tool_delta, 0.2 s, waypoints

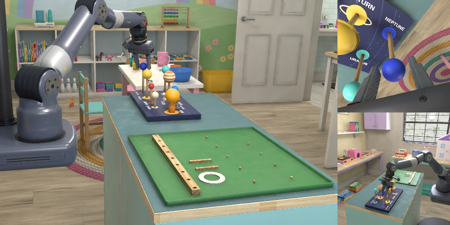R -105 371 1967, 13 96 26, -90 0 44, 49. Base. Camera 523, 1 29 96, 100 -3 0

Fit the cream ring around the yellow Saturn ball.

R496500488500500500500 B500500500
